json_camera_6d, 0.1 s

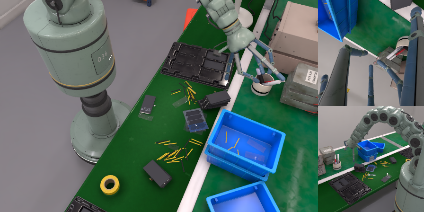R 370 -110 921, 60 73 32, 71 -67 21, 40, tips 0 -26 192, 139 -45 165, 15 21 191, -15 21 191, -138 -45 166. Camera 1647, -1 -58 -82
{"arm": {"position": [0.370, -0.110, 0.921], "rotation": [-0.369, -0.100, 0.924, 0.709, -0.673, 0.210], "gripper": 0.040, "thumb": [0.000, -0.026, 0.192], "index": [0.139, -0.045, 0.165], "middle": [0.015, 0.021, 0.191], "ring": [-0.015, 0.021, 0.191], "little": [-0.138, -0.045, 0.166]}}

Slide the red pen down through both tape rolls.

{"arm": {"position": [0.404, -0.119, 0.943], "rotation": [-0.478, -0.083, 0.874, 0.576, -0.781, 0.241], "gripper": 0.040, "thumb": [0.000, -0.026, 0.191], "index": [0.139, -0.045, 0.165], "middle": [0.016, 0.021, 0.192], "ring": [-0.016, 0.021, 0.191], "little": [-0.139, -0.045, 0.165]}}
